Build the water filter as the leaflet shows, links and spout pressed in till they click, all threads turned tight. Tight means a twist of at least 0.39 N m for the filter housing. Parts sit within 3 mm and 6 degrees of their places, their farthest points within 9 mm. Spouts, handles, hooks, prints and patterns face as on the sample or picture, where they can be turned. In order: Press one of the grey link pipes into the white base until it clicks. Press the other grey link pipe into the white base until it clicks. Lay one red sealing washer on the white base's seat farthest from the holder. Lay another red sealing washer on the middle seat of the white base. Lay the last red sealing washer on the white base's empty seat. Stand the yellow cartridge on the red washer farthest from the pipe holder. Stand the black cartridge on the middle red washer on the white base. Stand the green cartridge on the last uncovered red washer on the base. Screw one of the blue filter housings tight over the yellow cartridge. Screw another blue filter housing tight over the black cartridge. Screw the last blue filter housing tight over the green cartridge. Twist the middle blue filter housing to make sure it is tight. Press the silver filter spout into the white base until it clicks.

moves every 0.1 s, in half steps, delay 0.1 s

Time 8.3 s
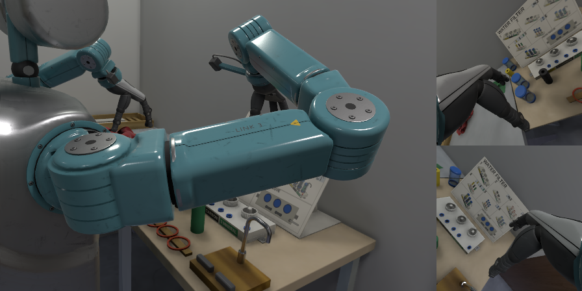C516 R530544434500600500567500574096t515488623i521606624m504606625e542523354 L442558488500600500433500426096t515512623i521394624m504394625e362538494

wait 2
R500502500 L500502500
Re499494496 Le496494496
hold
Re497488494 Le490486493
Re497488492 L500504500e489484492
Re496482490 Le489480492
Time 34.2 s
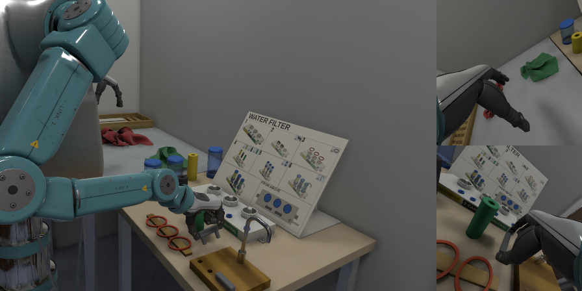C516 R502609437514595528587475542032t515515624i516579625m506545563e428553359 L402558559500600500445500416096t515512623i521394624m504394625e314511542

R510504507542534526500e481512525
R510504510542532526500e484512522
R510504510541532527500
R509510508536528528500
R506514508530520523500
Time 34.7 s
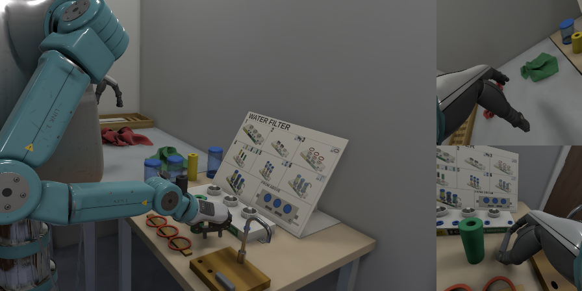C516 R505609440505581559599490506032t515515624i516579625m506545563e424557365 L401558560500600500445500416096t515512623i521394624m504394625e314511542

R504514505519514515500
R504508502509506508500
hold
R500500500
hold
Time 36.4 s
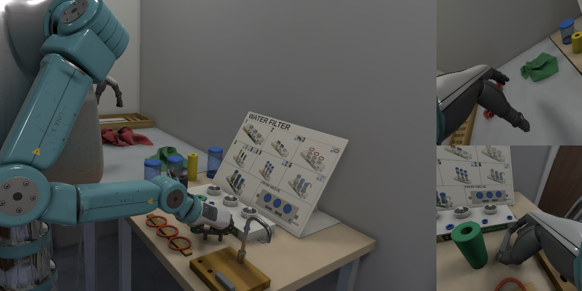C516 R506612442501581559600501497032t515515624i516579625m506545563e425559369 L401558560500600500445500416096t515512623i521394624m504394625e314511542

hold
hold
Rt501511499i501489499
R499500498t500501500i500499500e505498494
Rt500499500i500501500e505496494
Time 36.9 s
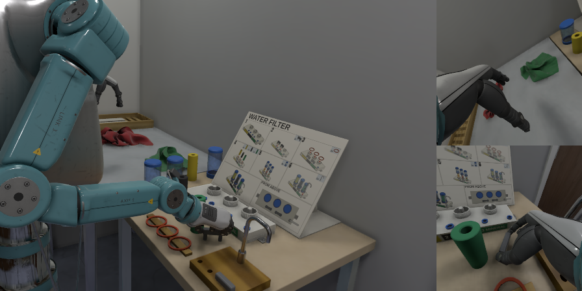C516 R506613442501581559600501497033t515514624i516579626m506545563e426559368 L401558560500600500445500416096t515512623i521394624m504394625e314511542

Rt500499500i500501500
Rt500498500i500502500
Rt500498500i500502500
Rt500493500i500507500m500499504
R500492500t500494500m500498507e504498492
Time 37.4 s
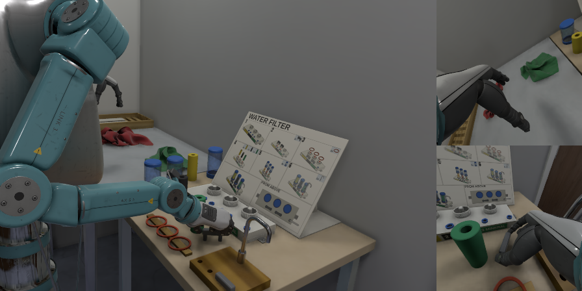C516 R505613441501581559600501497037t515511624i516583626m506545563e426559367 L401558560500600500445500416096t515512623i521394624m504394625e314511541

R500476497i499504500m500498507e511490479
R499468496m500500506e517484469
R501466494m500501504e520480467
R499474496m500501503e516484475
Re509492488
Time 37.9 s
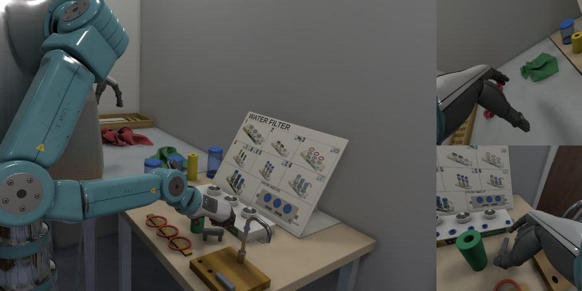C516 R505606440501581559600501497045t515505624i515588626m506543573e430556362 L401558560500600500445500416096t515512623i521394624m504394625e314511542

Rm500500501
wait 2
Ri501501500m500500501
Rt500496501i502505501m499501512
Rt500490500i504512500m498509532
Rt500485499i505512499m498538546
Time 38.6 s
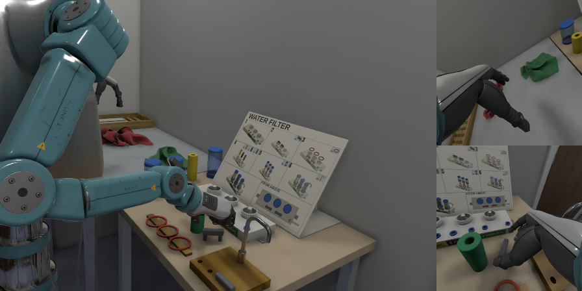C516 R505605440501581559600501497050t515503625i516592626m506543582e431555360 L401558560500600500445500416096t515512623i521394624m504394625e314511542

Rt500487498i504512498m498559537
Rm500552517
Rm501526502
Rm500510500
Rm500504500
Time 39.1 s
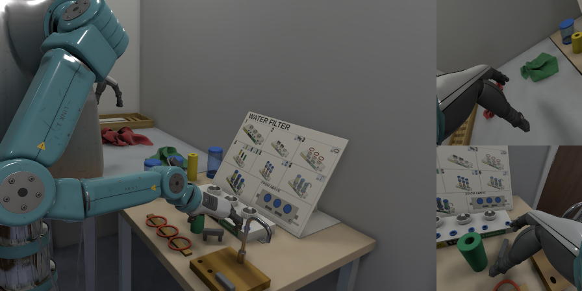C516 R505605440501581559600501497096t515488623i521606624m504603625e431555360 L401558560500600500445500416096t515512623i521394624m504394625e314511542

hold
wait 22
R500500500493488490500t500507501i500494501m500498500e521490481
R500500503487474482500t500512501i500489501m500492500
R501500504483462478500t500515501i500485501m500488500
R501498504481456475500t500513500i500487500m500488500
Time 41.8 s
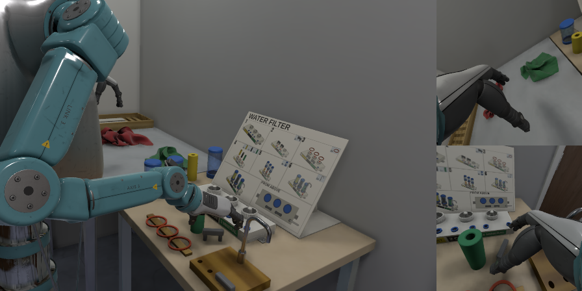C516 R505605441501584555600495506092t515494624i521600625m504604625e435553357 L401558560500600500445500416096t515512623i521394624m504394625e314511542

R498500504479450473500t500513500i500488500m500488500
R499500506477446473500t500514500i500488500m500488500
R499500506475442474500t500515500i500488500m500488500
R499500506475438477500t500512500i500488500m500488500
R499502506473436481500t500510500i500488500m500488500
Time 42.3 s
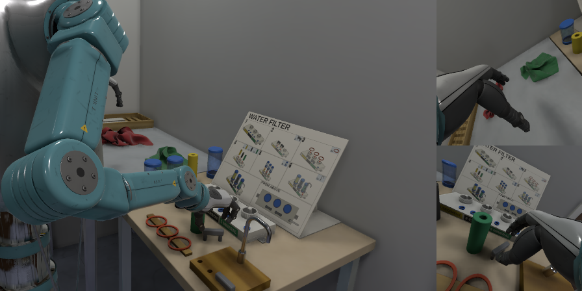C516 R505605441501593537582478553050t515516624i521579625m504584625e455543348 L401558560500600500445500416096t515512623i521394624m504394625e314511542

R500502507475434484500t500502500i500495500m500488500
R499502508475436487500t500502500i500496500m500495500
R499500508474438489500t500502500m500495500
R499500506477442493500t501508498i500493498m500498499
R499500506480448497500t500501500i501499500m500498500
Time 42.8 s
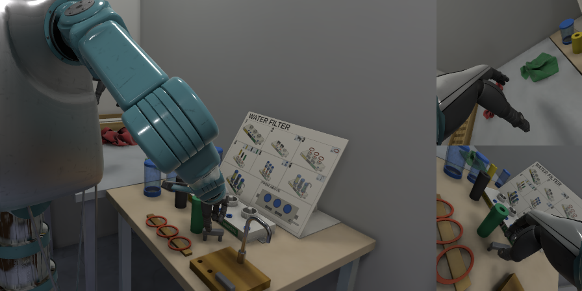C516 R505606442501599514534486593030t515524624i521568625m504570625e491521353 L401558559500600500445500416096t515512623i521394624m504394625e314511542

R499500506486460498500t500506499i500496499m500498499
R500500503489472498500t501513497i500492498m500495499
R500500500492478499500t500498501i500502501m500500501
R503500500493484500500m500501501
hold
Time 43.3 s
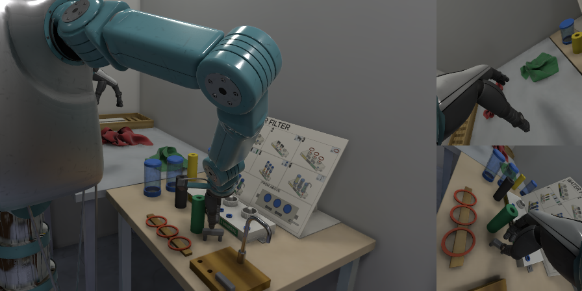C516 R505607442500600501500499600013t516535623i521561624m504565625e509507368 L401558560500600500445500416096t515512623i521394624m504394625e314511542

Rm500501500
Rt500499500
hold
hold
R500510500500498500500
